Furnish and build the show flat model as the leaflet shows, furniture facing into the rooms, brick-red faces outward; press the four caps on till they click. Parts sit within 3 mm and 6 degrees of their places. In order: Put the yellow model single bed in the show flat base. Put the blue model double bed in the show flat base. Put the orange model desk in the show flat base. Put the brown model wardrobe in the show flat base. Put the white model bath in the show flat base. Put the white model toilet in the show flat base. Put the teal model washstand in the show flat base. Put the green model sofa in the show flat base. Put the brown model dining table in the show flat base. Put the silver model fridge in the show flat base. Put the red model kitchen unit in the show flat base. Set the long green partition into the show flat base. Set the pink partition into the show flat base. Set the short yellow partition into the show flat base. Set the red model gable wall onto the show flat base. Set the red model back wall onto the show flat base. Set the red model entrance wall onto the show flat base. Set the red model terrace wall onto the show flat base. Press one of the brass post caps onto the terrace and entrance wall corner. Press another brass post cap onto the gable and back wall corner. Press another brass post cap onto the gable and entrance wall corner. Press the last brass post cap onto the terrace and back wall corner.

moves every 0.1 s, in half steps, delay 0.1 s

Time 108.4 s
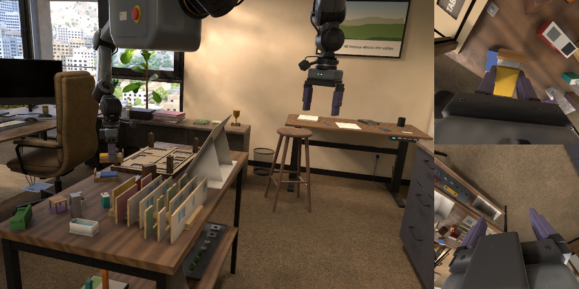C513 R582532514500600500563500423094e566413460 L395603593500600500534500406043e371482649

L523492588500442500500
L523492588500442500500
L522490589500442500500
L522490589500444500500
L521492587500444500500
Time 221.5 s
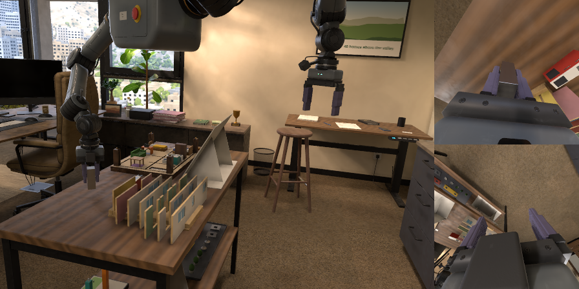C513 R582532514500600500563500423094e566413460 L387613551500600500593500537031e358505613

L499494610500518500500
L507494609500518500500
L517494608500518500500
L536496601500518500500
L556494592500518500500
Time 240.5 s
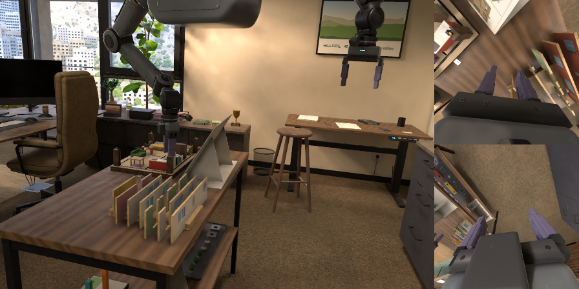C513 R622512543500600500583500444094e621394486 L457591576500600500547500411043e396481614

hold
hold
hold
hold
hold
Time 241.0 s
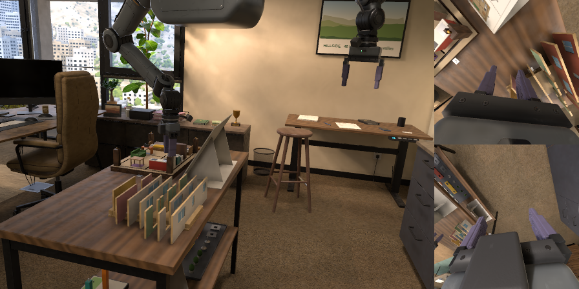C513 R623513544500600500584500445094e623394488 L457591576500600500547500412043e396481612

L501500487500494500485
L505502470500488500500
L506504449500480500500
L508506434500470500500
L511506422500466500500
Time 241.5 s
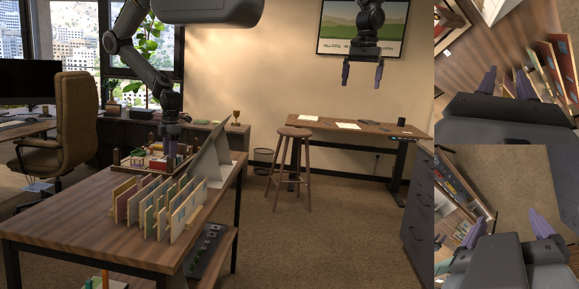C513 R623513544500600500584500445094e624394488 L458592568500600500558500418042e397484610

L513506416500464500500
L512506413500462500500
L512506413500464500500
L512506413501464498500
L513506416501462498500
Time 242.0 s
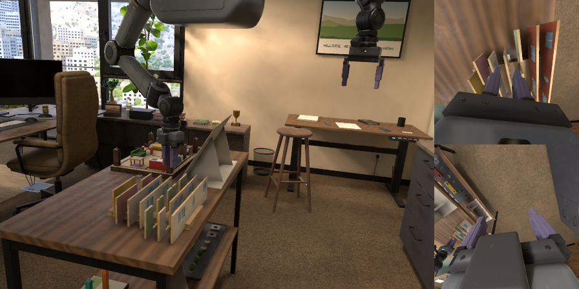C513 R623513544500600500584500445094e624394488 L461594545500600500582500443028e402495600

L511506419500464500500
L511508422500466500500
L510516435500472500500
L508524453500478500500
L503530473500488500500
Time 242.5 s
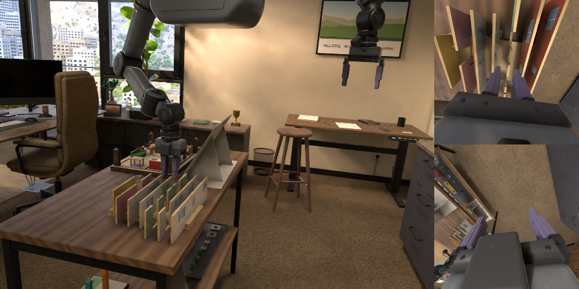C513 R623513544500600500584500445094e624394488 L464597525500600500596500471028e412506589

L500530488500496500500
L499518497
L500506500
hold
hold
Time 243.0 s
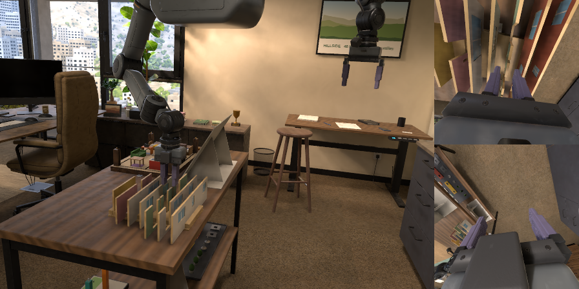C513 R623513544500600500584500445094e624394488 L465602522500600500597500475028e413509584

hold
L500510500
L503520499500498500500
L503532499
L503538499
L500534500
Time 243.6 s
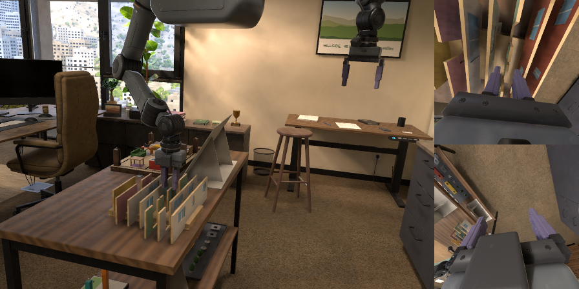C513 R623513544500600500584500445094e624394488 L465606522500600500597501476028e413509582

L500524500
L499512502
hold
hold
L500500500500500500472
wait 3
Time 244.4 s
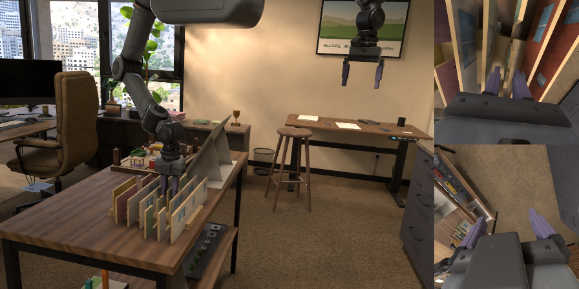C513 R623513544500600500584500445094e624394488 L465612522500600500597501476028e414510579

hold
hold
hold
hold
L501498498
L501486498
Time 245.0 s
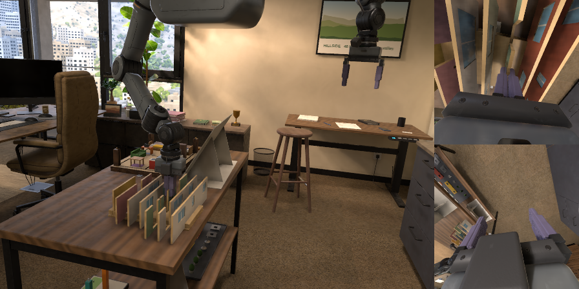C513 R623513544500600500584500445094e624394488 L465612522500600500597500476005e414510579

L500470500
L499464502
L500466500
L500478500
L500492500
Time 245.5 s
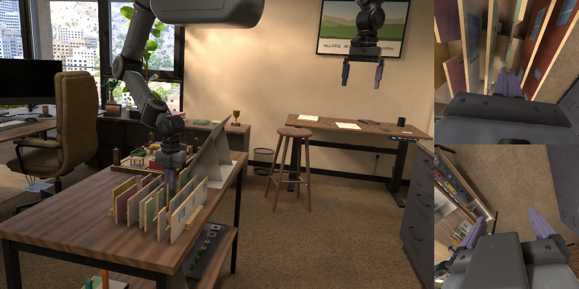C513 R623513544500600500584500445094e624394488 L465605522500600500597500476005e413509582

hold
hold
L500484500
L499464502
L496442510
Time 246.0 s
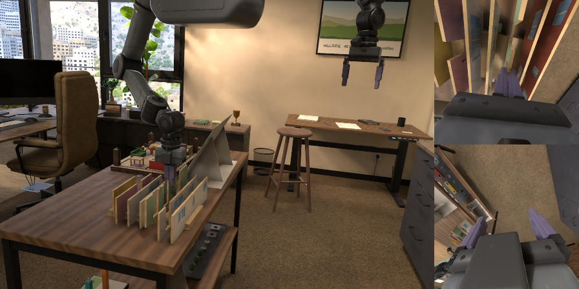C513 R623513544500600500584500445094e624394488 L465601522500600500597500476005e414509584

L492428521
L482424540
L470430562500500500500e483460572
L463450578e447442558
L457474587
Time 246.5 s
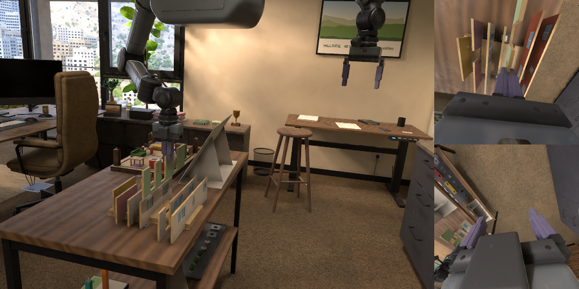C513 R623513544500600500584500445094e624394488 L460582533500600500597500476005e413502599

L457492594
L455502597
L453504598
L454504596
L455504597
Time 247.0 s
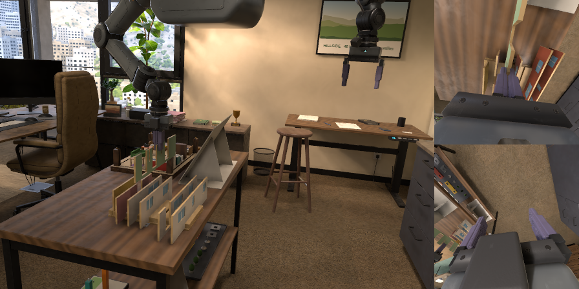C513 R623513544500600500584500445094e624394488 L448581558500600500597500475005e389480605

L456504595
L456506595
L458506596
L466504599
L475504603
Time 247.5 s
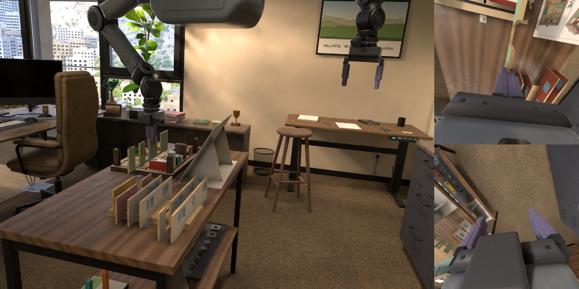C513 R623513544500600500584500445094e624394488 L436582585500600500597500476005e382462611

L486506605
L493506604
L499504606
L502504605
L505504605
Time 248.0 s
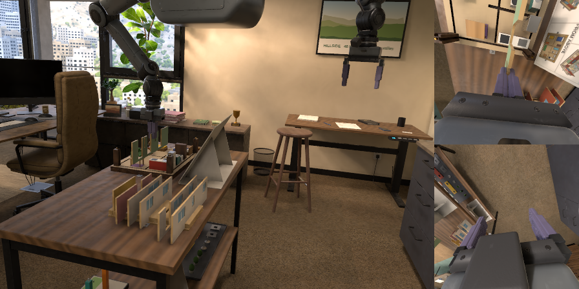C513 R623513544500600500584500445094e624394488 L433584611500600500597500476005e382456615

L505506605e522508521
L504504606
L504504606
L501504603
L503504604
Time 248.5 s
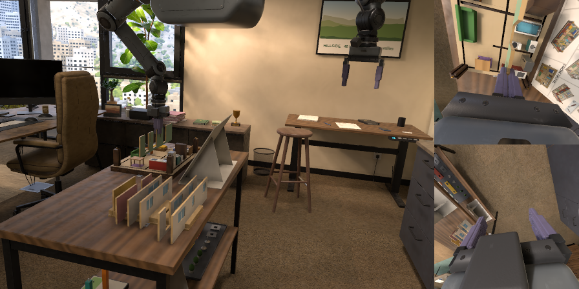C513 R623513544500600500584500445094e624394488 L434586643500600500597500475005e388459620

L501508600
L503514589
L503530563
L503548537
L500560514
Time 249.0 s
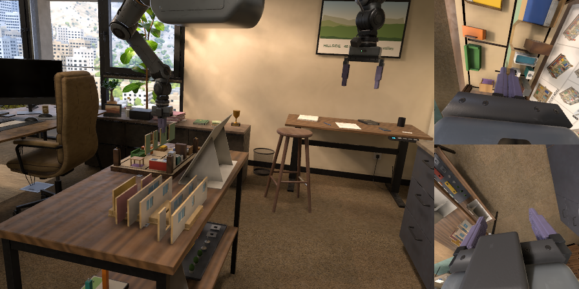C513 R623513544500600500584500445094e624394488 L434591665500600500597500476005e399467625

L498562503
L498550499
L500534500
L499518502
L500508500
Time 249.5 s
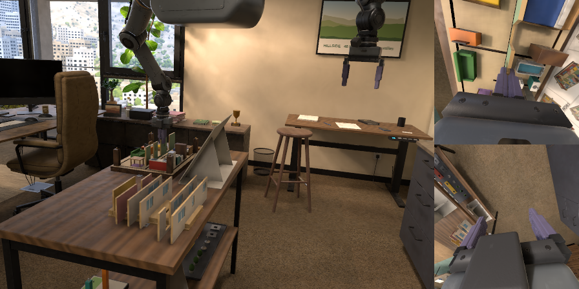C513 R623513544500600500584500445094e624394488 L434604666500600500597500475005e409477625

hold
hold
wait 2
L499504502
L499510502
L500512500
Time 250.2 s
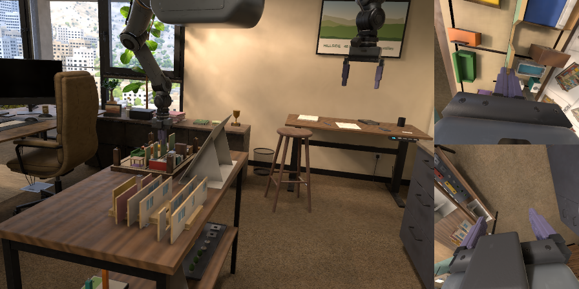C513 R623513544500600500584500445094e624394488 L434605666500600500597500476005e410478625

L500510500
L500510500
L500510500
L500510500
L498510499
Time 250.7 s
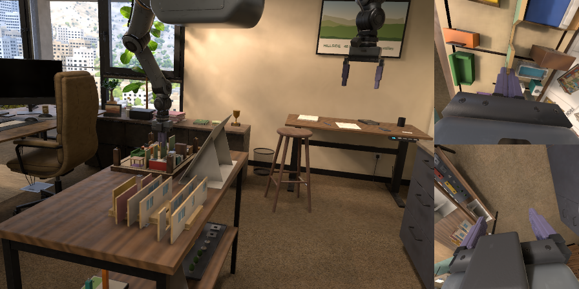C513 R623513544500600500584500445094e624394488 L434608667500600500597500475005e413480625

L500506500
L500504500
hold
hold
L500502500500500500514
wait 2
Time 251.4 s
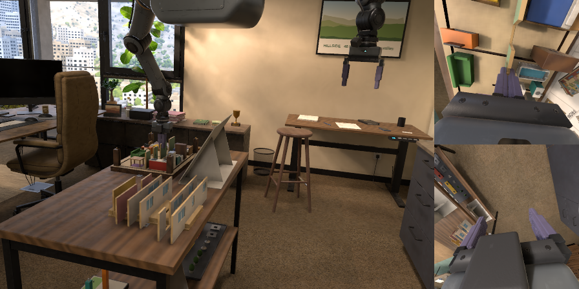C513 R623513544500600500584500445094e624394488 L434610667500600500597500475005e414481625

hold
hold
hold
L500490500
L500474500
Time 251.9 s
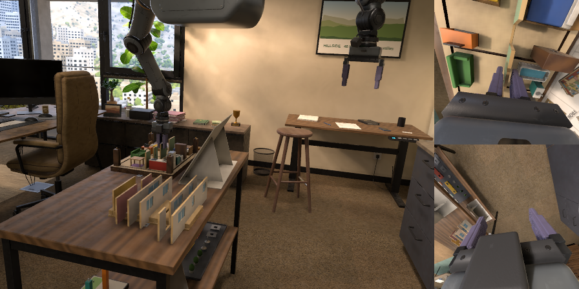C513 R623513544500600500584500445094e624394488 L434610666500600500597500475019e414481625

L498454499
L499440494
L499444478500500500509
L500462455
L498482428
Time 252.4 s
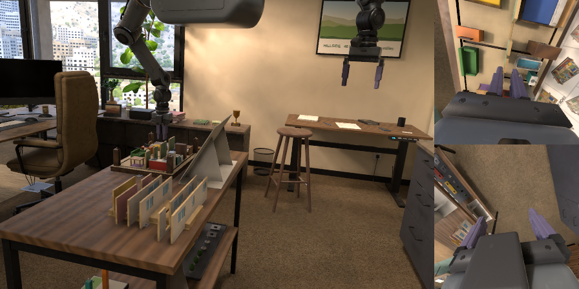C513 R623513544500600500584500445094e624394488 L434597663500600501597500475019e403472625

L498494406
L498500395
L497502392
L497502392
L497500392
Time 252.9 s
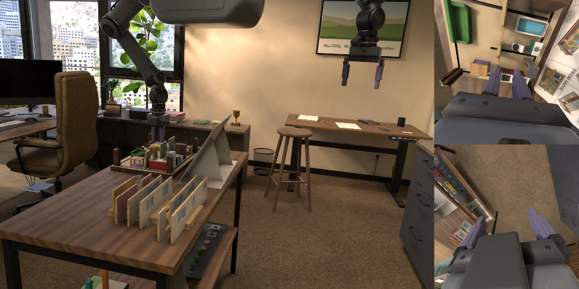C513 R623513544500600500584500445094e624394488 L434595637500600501597500475028e392466619

L498500390e481490488
L498500390
L497500392
L496502391
L499500393
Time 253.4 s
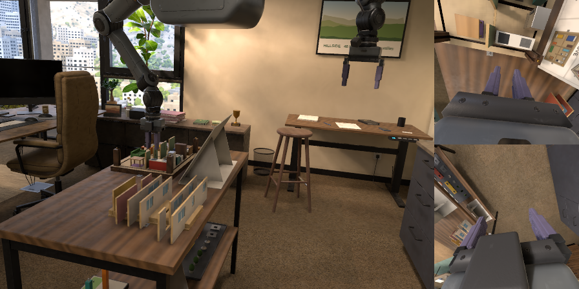C513 R623513544500600500584500445094e624394488 L433595606500600501597500476028e386465615

L500500391
L498500390
L498500390
L497500392
L496502391
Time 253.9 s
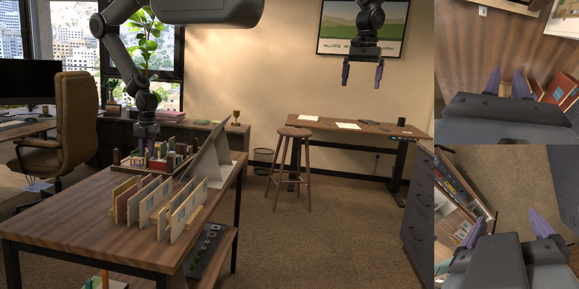C513 R623513544500600500584500445094e624394488 L433595576500600500597500476028e384470609

L498500390
L498500390
L498500390
L497500392
L498500395
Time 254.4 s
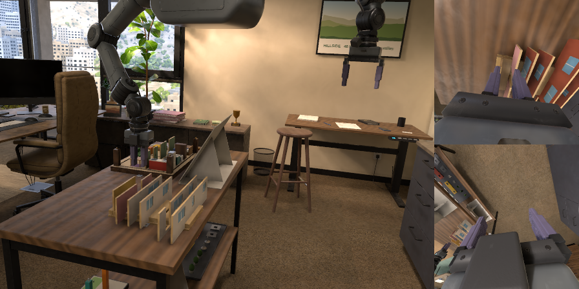C513 R623513544500600500584500445094e624394488 L432595546500600500597500475028e385482598

L498500395e526556443
L499506405
L499516426
L498524451
L501530477
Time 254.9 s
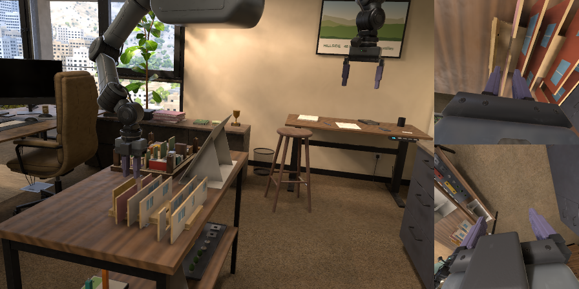C513 R623513544500600500584500445094e624394488 L432598521500600500597500475028e392496583

L502524494
L500512500
hold
L500500500
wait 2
L500510500
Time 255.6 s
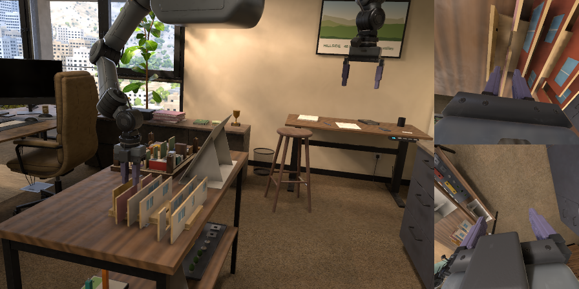C513 R623513544500600500584500445094e624394488 L432602520500600500597500476028e393498579

L500522500
L500532500
L500536500
L500532500
L501524498
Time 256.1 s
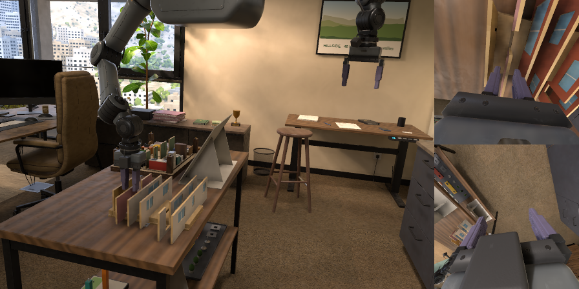C513 R623513544500600500584500445094e624394488 L432608520500600501597500475028e395500578

L500514500
hold
L500500500
L500498500498500499472
hold
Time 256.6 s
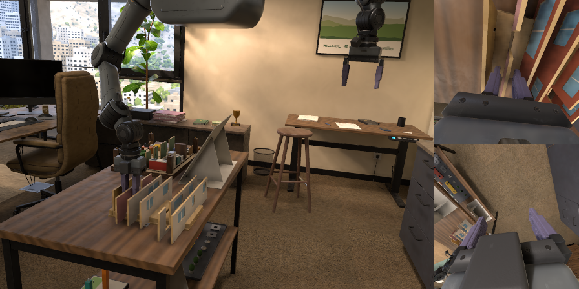C513 R623513544500600500584500445094e624394488 L432612520500600500597500476028e396501577

hold
hold
hold
hold
L500498500
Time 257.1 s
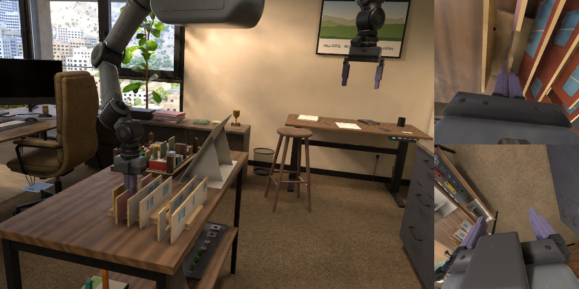C513 R623513544500600500584500445094e624394488 L432611520500600500597499476005e396500577

L500486500
L500472500
L500464500
L501466498
L500478500
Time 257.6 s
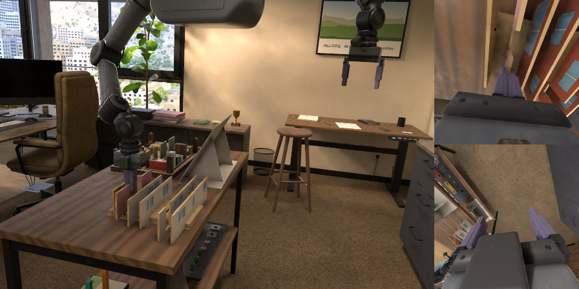C513 R623513544500600500584500445094e624394488 L432606520500600500597500475005e394499578

hold
hold
hold
L500484500
L501464503
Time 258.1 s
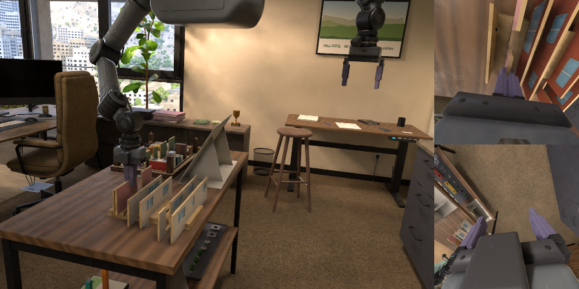C513 R623513544500600500584500445094e624394488 L432603520500600500597500476005e393498579

L500444514502496501500
L503432533502490501500
L503436559500482500500
L503452585500476500500
L505472600500472500500
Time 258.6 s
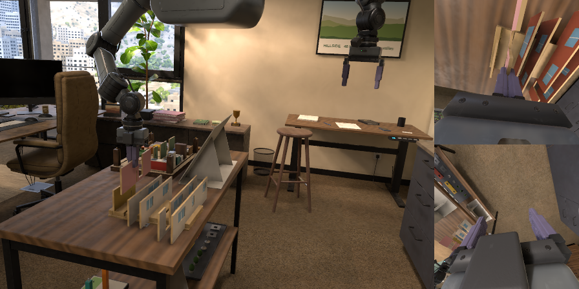C513 R623513544500600500584500445094e624394488 L432588529500600500599500485005e388491586

L509486605501468498500e478434564
L508492607501468498500
L507494609500468500500
L505494608499468502500
L507494606500468500500
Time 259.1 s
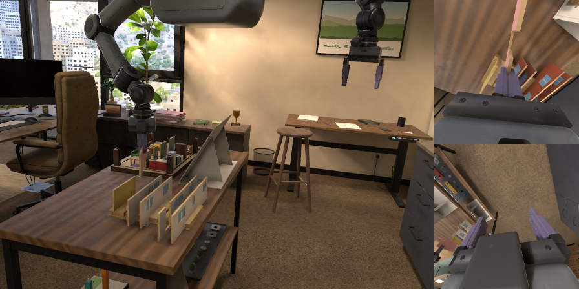C513 R623513544500600500584500445094e624394488 L434584558500600500599500515005e382473602

L507494606500468500500
L507496606500468500500
L507496609500468500500
L507494606500468500500
L505494608499468502500
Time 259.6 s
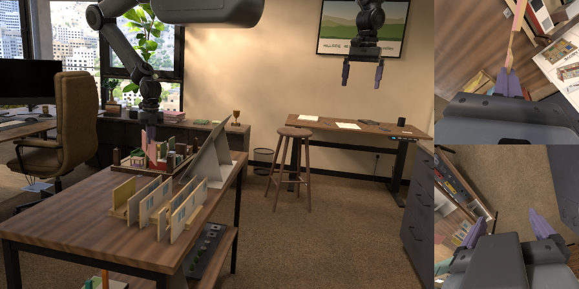C513 R623513544500600500584500445094e624394488 L436583588501600501590499544005e381461610

L507494606499468502500
L507494609500466500500
L507494606500468500500
L508494607500468500500
L508496607500468500500
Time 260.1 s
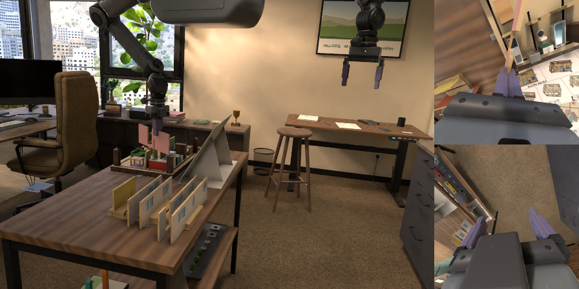C513 R623513544500600500584500445094e624394488 L438581617500600500572500569005e383458615

L508496607502468501500
L507494606502470501500
L507494606500470500500
L508494607500468500500e532514525
L508494604502468501500e538518526
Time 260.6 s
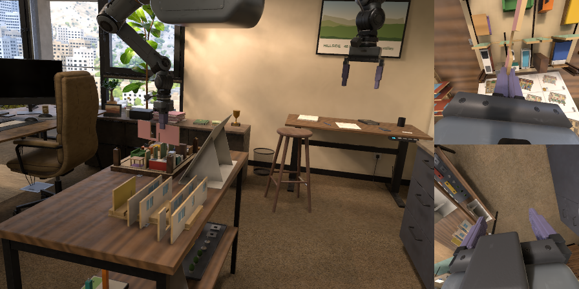C513 R623513544500600500584500445094e624394488 L439580647500600500548500588005e388461619

L507494601502470501500
L504504583500476500500
L504514564500482500500
L503524537502488501500
L502526515
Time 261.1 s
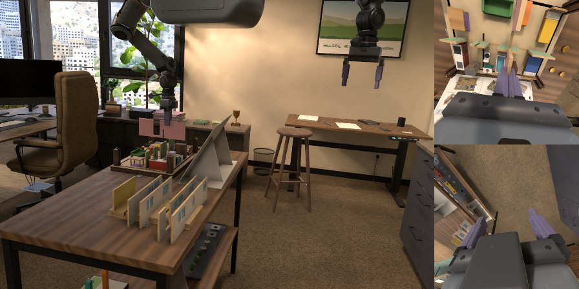C513 R623513544500600500584500445094e624394488 L441581669500600500526500597005e399467625

L501518503
L500508500
hold
hold
hold
L499506502
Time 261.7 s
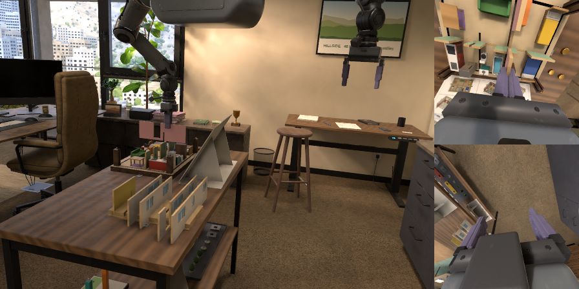C513 R623513544500600500584500445094e624394488 L441585670500600501525499597005e402470625

L500512500
L501514498
L500514500
L500520500
L500528500
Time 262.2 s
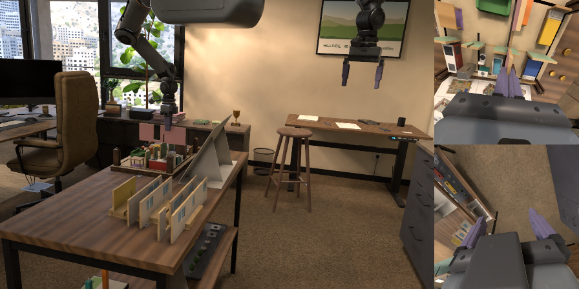C513 R623513544500600500584500445094e624394488 L441588670500600501525499597005e404472625

L500532500
L500530500
L498528499
L500524500
L500518500
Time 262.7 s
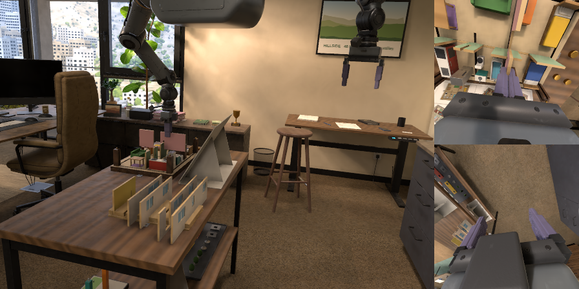C513 R623513544500600500584500445094e624394488 L441596670500600500525500597005e408477625

L500514500
L500512500
L500510500
L499506502
hold
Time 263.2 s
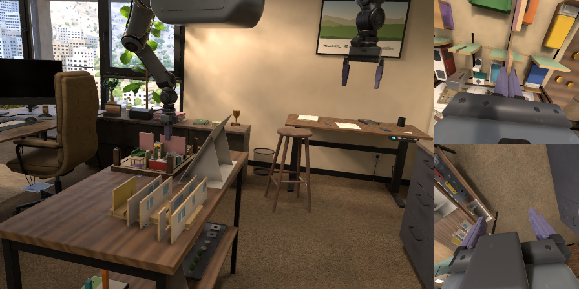C513 R623513544500600500584500445094e624394488 L441600670500600501525499597005e411479625

L500500500
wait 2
L500510500
L501522498
L503526499
L502524501
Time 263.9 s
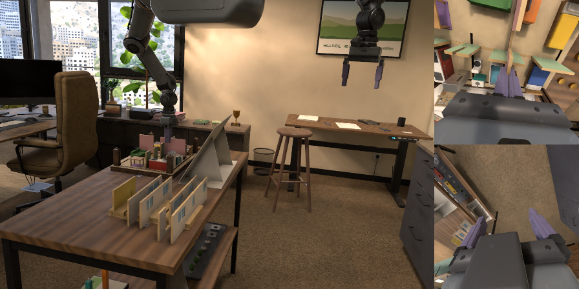C513 R623513544500600500584500445094e624394488 L441603670500600500525500597005e413481624

L502520501
L500518500
L500516500
L501514498
L502508501
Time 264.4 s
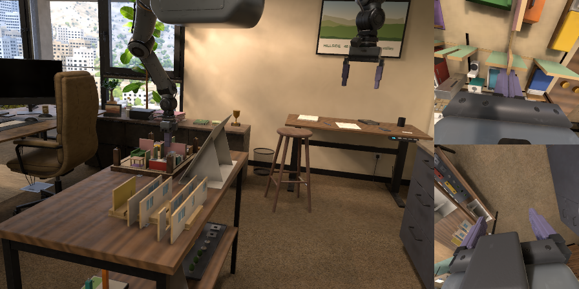C513 R623513544500600500584500445094e624394488 L441609670500600501525500597005e418485624

L502504501
hold
hold
L501502498500500500514
hold
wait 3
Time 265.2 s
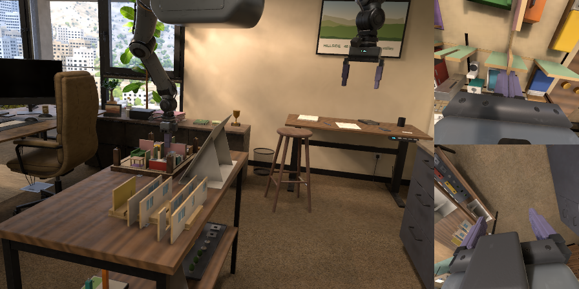C513 R623513544500600500584500445094e624394488 L441609670500600500525500597005e419485624

hold
L499490502
L499474502
L498456499
L499440494
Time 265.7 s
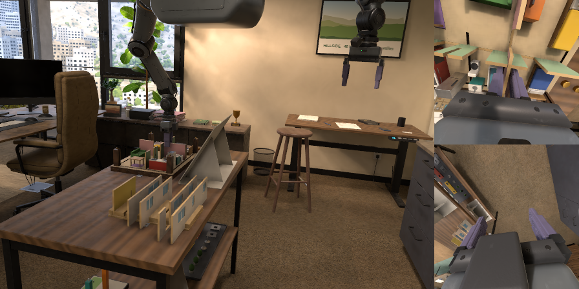C513 R623513544500600500584500445094e624394488 L442607670500600500525500597019e417484624

L497444479500506500509
L493462455500516500500
L490484425498524499500
L489496405498532499500
L488500395500536500500
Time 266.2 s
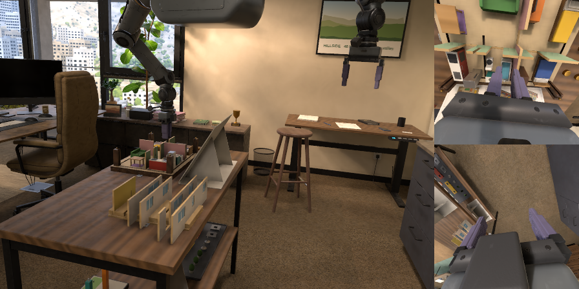C513 R623513544500600500584500445094e624394488 L440595660500600500535500594028e401475622

L486500392500536500500
L486500392498536499500
L486500392498536499500e471478486
L488502391500536500500e475482487
L487500393500536500500e476486485
